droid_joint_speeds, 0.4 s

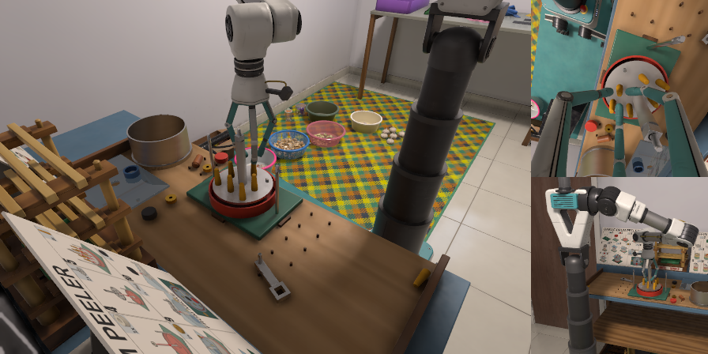R joints 28 65 -62 127 53 -82 72, 381 -292 127, 0 0 -100, 98 -21 0, 26, tips 0 -19 200, 17 9 200, -17 9 199. Torso joints 539. Base. Camera 866 172 567, -60 -53 -60, -65 76 -2

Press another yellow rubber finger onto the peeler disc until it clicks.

[0.01, 0.00, 0.00, 0.01, 0.00, -0.01, 0.01, 0.95, 0.000, 0.026, 0.001, -0.022, -0.011, 0.000, 0.017, -0.009, 0.000, 0.000, 0.000, 0.000, 0.000]
